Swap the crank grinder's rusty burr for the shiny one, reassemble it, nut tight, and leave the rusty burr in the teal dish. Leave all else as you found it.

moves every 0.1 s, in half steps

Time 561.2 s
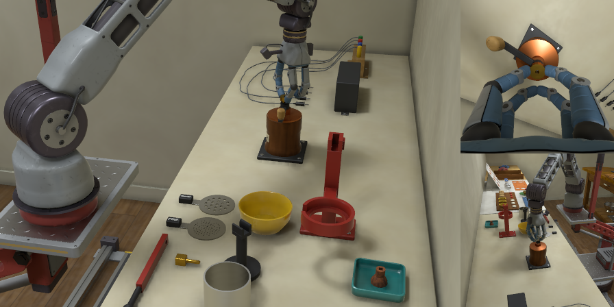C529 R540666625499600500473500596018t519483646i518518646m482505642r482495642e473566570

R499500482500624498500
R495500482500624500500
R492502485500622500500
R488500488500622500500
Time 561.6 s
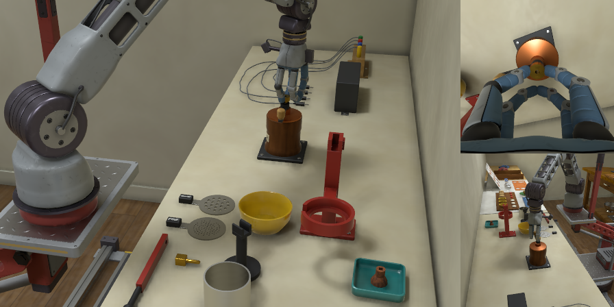C529 R540666621500600500557500582018t519483646i518518646m482505642r482495642e472563567

R486500490498624500500
R483502492498624500500
R481502497500622500500
R482500501500622500500
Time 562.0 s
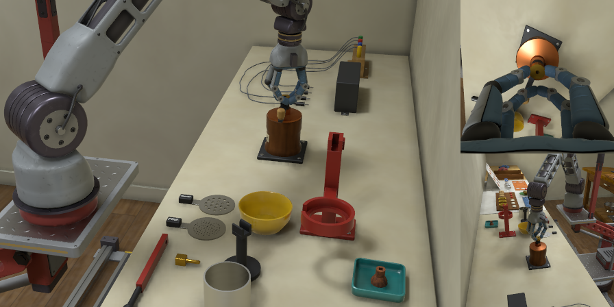C529 R536666620500600500600500509018t519483646i518518646m482505642r482495642e470561566

R482500505498624500500
R483502509498624500500
R486502512500622500500
R488502514500622500500
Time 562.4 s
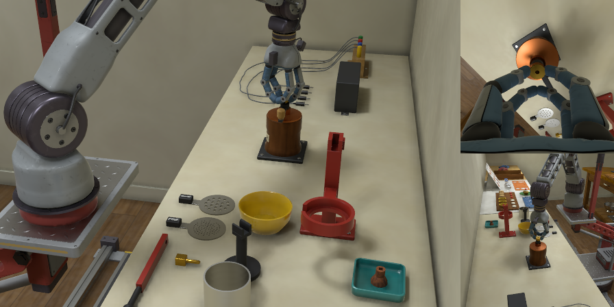C529 R533666621500600500571500429018t519483646i518518646m482505642r482495642e468560567

R490502518498624500500
R495502519498624500500
R499502518500622500500
R503502518500622500500
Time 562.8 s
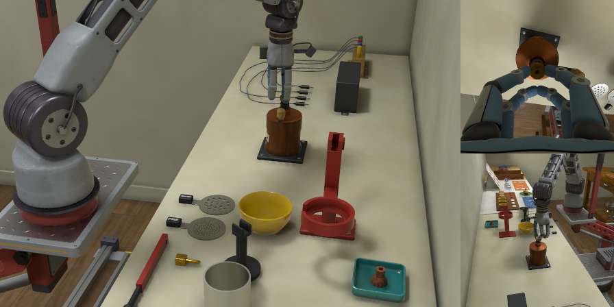C529 R532667624500600500491500400018t519483646i518518646m482505642r482495642e468561569

R507500517500616500500
R506502511500574500500
R503502506500530500500
R500500502
